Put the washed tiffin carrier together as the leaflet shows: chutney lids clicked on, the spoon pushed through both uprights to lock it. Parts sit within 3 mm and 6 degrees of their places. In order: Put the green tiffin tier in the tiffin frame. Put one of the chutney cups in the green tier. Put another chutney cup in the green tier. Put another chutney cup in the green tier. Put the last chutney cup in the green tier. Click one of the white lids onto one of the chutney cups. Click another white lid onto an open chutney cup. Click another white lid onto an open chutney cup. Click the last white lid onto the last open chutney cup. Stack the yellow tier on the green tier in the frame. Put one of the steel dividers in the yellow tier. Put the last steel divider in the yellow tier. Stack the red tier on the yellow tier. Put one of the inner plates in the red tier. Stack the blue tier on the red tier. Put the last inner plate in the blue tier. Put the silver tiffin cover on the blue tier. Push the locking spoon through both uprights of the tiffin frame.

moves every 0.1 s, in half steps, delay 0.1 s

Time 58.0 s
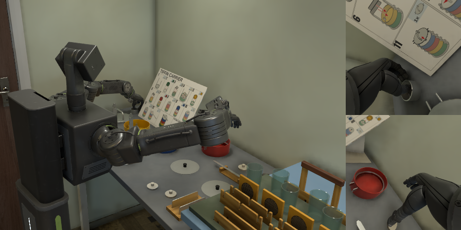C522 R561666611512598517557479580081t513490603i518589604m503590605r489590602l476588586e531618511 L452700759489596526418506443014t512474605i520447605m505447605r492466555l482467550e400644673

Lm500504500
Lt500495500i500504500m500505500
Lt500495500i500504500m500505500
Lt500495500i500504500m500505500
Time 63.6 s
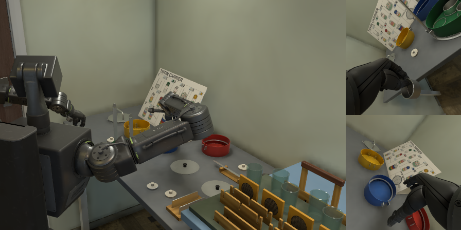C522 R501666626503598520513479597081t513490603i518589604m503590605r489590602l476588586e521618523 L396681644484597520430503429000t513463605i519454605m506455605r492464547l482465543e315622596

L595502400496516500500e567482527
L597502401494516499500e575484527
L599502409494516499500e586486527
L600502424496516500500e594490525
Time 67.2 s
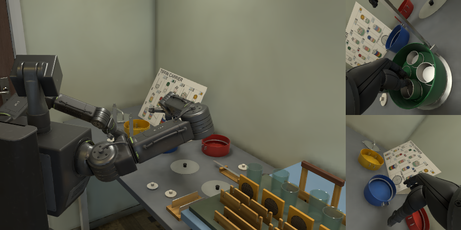C522 R501666626503598520513479597081t513490603i518589604m503590605r489590602l476588586e521617523 L443697628486598514420497441000t513463605i520455605m506455605r492464547l482465543e359627607

hold
hold
hold
hold
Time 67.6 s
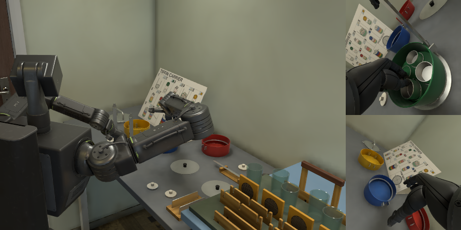C522 R501666626503598520513479597081t513490603i518589604m503590605r489590602l476588586e521617523 L443697628489598515420500440000t513463605i520455605m506455605r492464547l482465543e358628607

Rr500499500
Ri501500500m501500500r500483501l501493503
Ri502500500r501456489l503469505
Rm502500500r502447464l506449489
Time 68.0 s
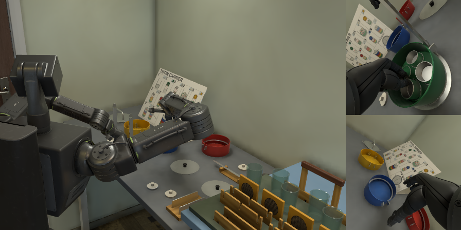C522 R501666626503598520513479597081t513490603i518589604m504590605r490580603l477584588e521617523 L443697628489598515420500440000t513463605i520455605m506455605r492464547l482465543e358628607

Rr502463455l505453465
Rr501486465l504476460
Rl501496474
Rr500500496l500500493
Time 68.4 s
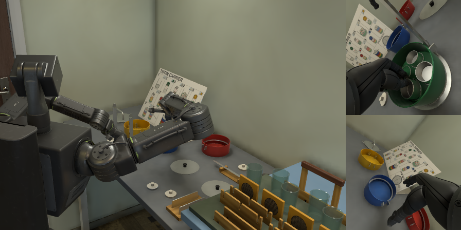C522 R501666626503598520513479597081t513490603i520589604m505590605r491534559l482532555e521617523 L443697628489598515420500440000t513463605i520455605m506455605r492464547l482465543e358628607

Rr500500498l500500498 Lt500487495i499505498m499507497
Lt500496498i500502499m499502499
Rl500500499 Lt500501500i500499500m500499500
Rl500500499 Lt500501500i500499500m500499500
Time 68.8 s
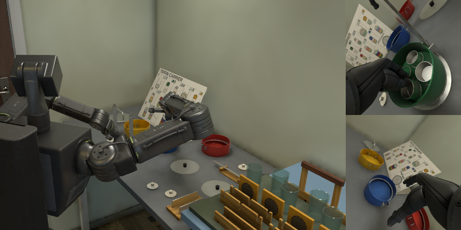C522 R501666626503598520513479597081t513489603i520589604m505590605r491534556l482533551e521617523 L443697628489598515420500440000t513464605i521454605m506455605r492464547l482465543e358628607

Lt500502500i500498500m501498500
Lt500502500i500497500m500498500
Lt500507500i500494500m500494500r500501501l500501501
Lt500507500i499495500m499494500r500500503l500500502
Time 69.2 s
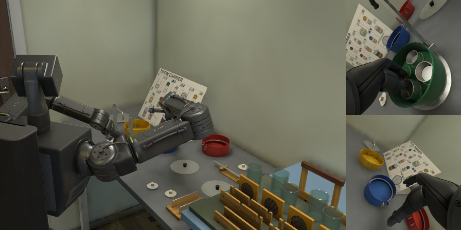C522 R501666626503598520513479597081t513489603i520589604m505590605r491533556l482532550e521617523 L443697628489598515420500440002t513467605i521452605m506453605r492464547l482465543e358628607

Li499498500m499497500r500502505l500502504
Lr500501503l500501502
L497494498r500502503l501502503
L497474498r500501503l501501503e498478496
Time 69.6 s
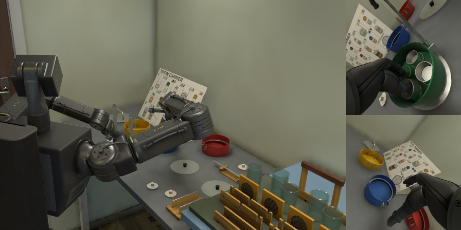C522 R501666626503598520513479597081t513489603i520589604m505590605r491533556l482532550e521617523 L443697628489598515420500440012t513473605i520448605m505448605r492466551l482467546e358628607

L497448498t499500500
L489428491
L476422482r500500502l500500501
L449442461
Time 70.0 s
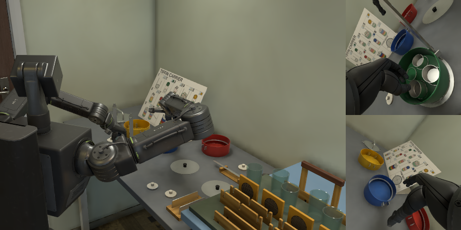C522 R501666626502598520513479597081t513489603i520589604m505590605r491533556l482532550e521618523 L442688627489598515420500440012t512473605i520449605m505449605r492467554l482468549e356623606

L421464449
L406476462500494496500e409484486
L407474493501488491500e406490483
L426466540499480486500
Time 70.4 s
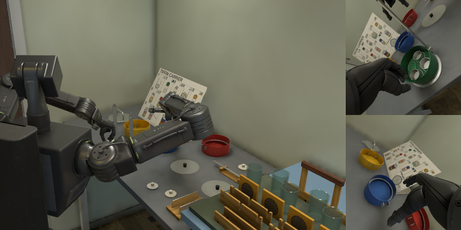C522 R501666626502598520513479597081t513489603i520589604m505590605r491533556l482532550e521618523 L429681621491598516421502439012t512473605i520449605m505449605r492467556l482468550e344618605

L448460578499474481500
L462454605500470479500
L469452614501468478500
L471452615502470476500e480506495
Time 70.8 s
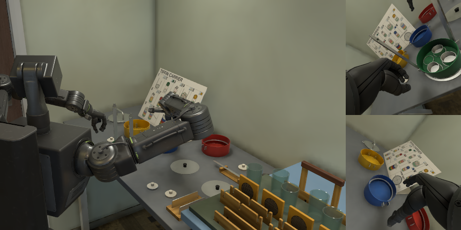C522 R501666626503598520513479597081t513489603i520589604m505590605r491533556l482532550e521618523 L421674634499599515432510428012t512473605i520449605m505449605r492467556l482468550e331619602

L472454608504472477500e490500497
L477460588504476481500e498500499
L484470564503482488500
L491482536
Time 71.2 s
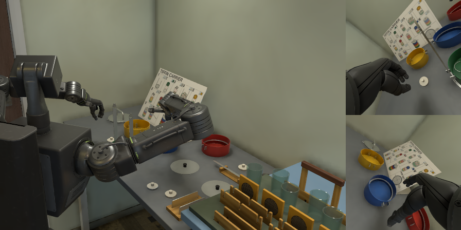C522 R501666626503598520513479597081t513489603i520589604m505590605r491533556l482532550e521618523 L416667652509598516446519418012t512473605i520449605m505449605r492467556l482468550e328619601

L495492516502496497500
hold
hold
hold
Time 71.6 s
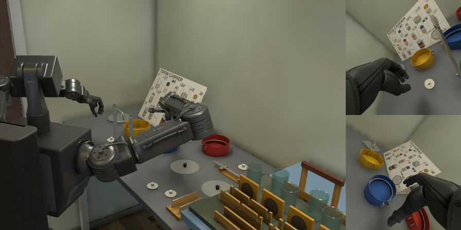C522 R501666626503598520513479597081t513489603i520589604m505590605r491533556l482532550e521618523 L416665656511598517449520417012t512473605i520449605m505449605r492467556l482468550e328620601

hold
L499500497
L500500496
hold
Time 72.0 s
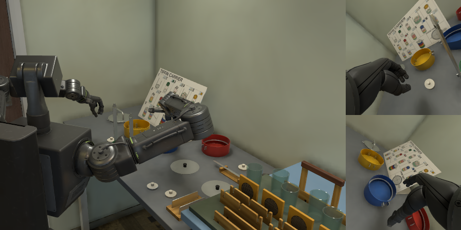C522 R501666626503598520513479597081t513489603i520589604m505590605r491533556l482532550e521618523 L416666656511598517449521417012t512473605i520449605m505449605r492467556l482468550e328620601

hold
hold
hold
R498492499e500492504 L499492497e503494502
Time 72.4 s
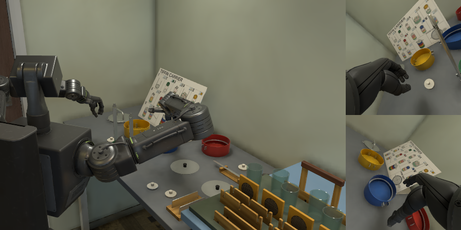C522 R501666626503598520513479597081t513489603i520589604m505590605r491533556l482532550e521618523 L416666656511598517449521417012t512473605i520449605m505449605r492467556l482468550e329620601

R499480497e500480504 L499478497e503482502
R499462497e498464503 L499462497e503464502
R499448497e498454503 L498448499e504454500
R498438499e498448503 L498440499e504448500
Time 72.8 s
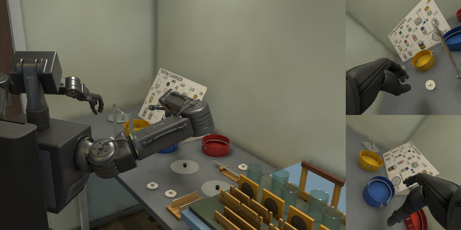C522 R501662626503598520513479597081t513489603i520589604m505590605r491533556l482532550e521615523 L416662655511598517449521417012t512473605i520449605m505449605r492467556l482468550e328617601

R498438499e498448503 L498440499e503448502
R498442499e498446503 L499440497e503448502
R499446497e498448503 L499444497e503448502
R499448497e498450503 L499446497e503450502
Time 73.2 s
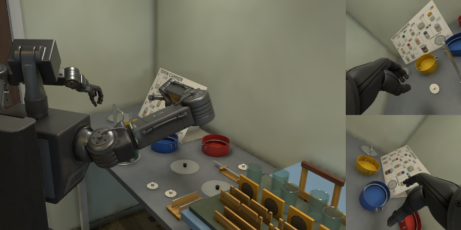C522 R501651626503598520513479597081t513489603i520589604m505590605r491533556l482532550e521605523 L416651656511598517449520417012t512473605i520449605m505449605r492467556l482468550e329607601

R498448496e498452503 L499448497e503450502
R498450496e498452503 L499450497e503452502
R499450497e500452504 L498452499e503452502
R499448497e500450504 L498450499e503450502
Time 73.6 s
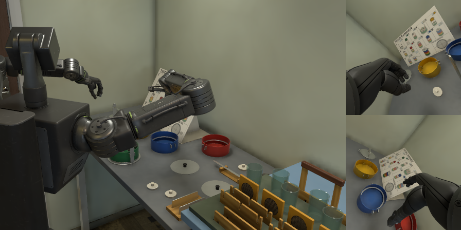C522 R501642626503598520513479597081t513489603i520589604m505590605r491533556l482532550e521596523 L416642655511598517449521417012t512473605i520449605m505449605r492467556l482468550e329598601

R498446499e500448504 L498446499e503448502
R498448499e499446506 L499448497e503448502
R498456499e499448506 L499456497e503450502
R499468497e500462504 L499468497e503464502
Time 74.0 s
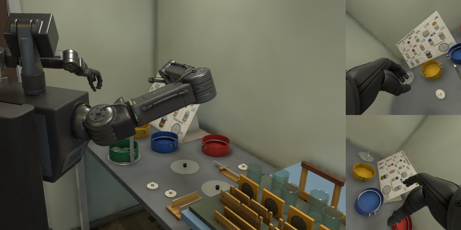C522 R501633626503598520513479597081t513489603i520589604m505590605r491533556l482532550e521587523 L416633656511598517449521417012t512473605i520449605m505449605r492467556l482468550e329589601

hold
hold
hold
hold
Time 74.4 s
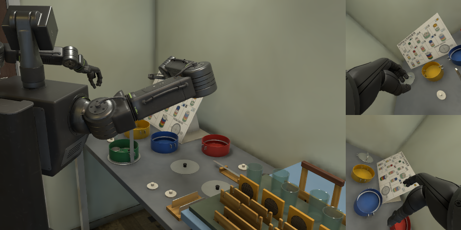C522 R501631626503598520513480597081t513489603i520589604m505590605r491533556l482532550e521582523 L416631656511598517449521417012t512473605i520449605m505449605r492467556l482468550e329584601

hold
R520510486500506500500t500504501i500493501m500496500
R544524472498512499500t500509501i500488501m500491500
R571540458497520498500t500511501i500486501m500488500
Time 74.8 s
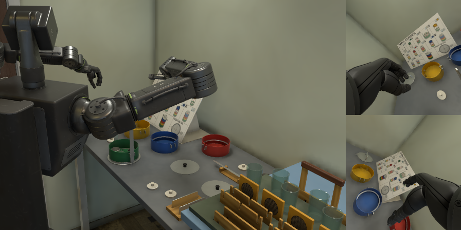C522 R503632625503598520514480597081t513491604i520585605m505588605r491533556l482532550e522583522 L416630656511598517449521417012t512473605i520449605m505449605r492467556l482468550e329584601

R587548449498524496500t500513500i500488500m500488500e520524458 L499498497
R597554445498526496500t500512500i500489500m500488500
R599556444498526496500t500512500i500489500m500488500
R599558444495528497500t500514500i500489500m500488500e518544457
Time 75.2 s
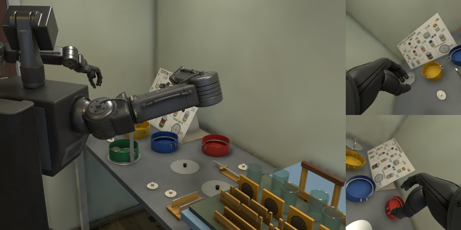C522 R518640616507598518528481594052t513506604i520569606m505573605r491533556l482532550e525587515 L416630656511598517449521417012t512473605i520449605m505449605r492467556l482468550e329584601

R599558444495528497500t500512500i500488500m500488500
R599556444495528497500t500510500i500489500m500488500
R600556443496528495500t500509500i500494500m500492500
R600556443496528495500t500503500i500496500m500495500
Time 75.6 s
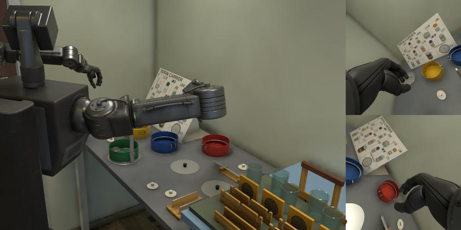C522 R536651607511598514543483589024t513520605i520555606m505558605r491533556l482532550e528594507 L416630656511598517449521417012t512473605i520449605m505449605r492467556l482468550e329584601

R599556444496528495500t500504500m500497500
R599554444498526496500t500503499i500497499m500498499
R599554444498526496500t501512497i499493498m500493498r500501498l501501498
R599556444496528495500t500502499i500499499m500499499r500501500l501500500
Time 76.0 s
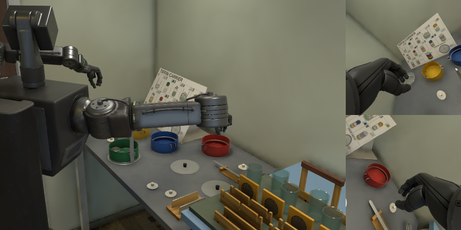C522 R554661597515598509556484581015t513525604i520552605m505554605r491534555l482532550e529599501 L416630656511598517449521417012t512473605i520449605m505449605r492467556l482468550e329584601

R598556443496528495500t500508498i500497499m500496499r500500499l501500499
R597556445496528495500t499495501i501504501m500503501r500500501l500500501
R599554444496528495500m500502501
R598554446496528495500t500495502r500500501
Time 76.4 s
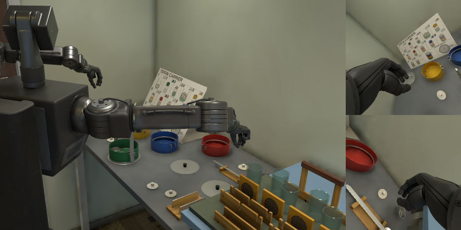C522 R572671587518598504569484571009t513529603i520551605m505551604r492534555l482533550e529603500 L416630655511598517449521417012t512473605i520449605m505449605r492467556l482468550e329584601

R596554447498526496500
R586556451498524496500
R572560459498522496500
R548562472498516496500
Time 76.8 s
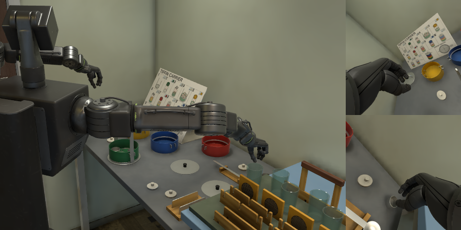C522 R589682578519598499579485560015t513526605i520553605m505553605r492534556l482533550e529607504 L416630655511598517449521417012t512473605i520449605m505449605r492467556l482468550e329584601

R527558486
R507538495
R501518498
hold
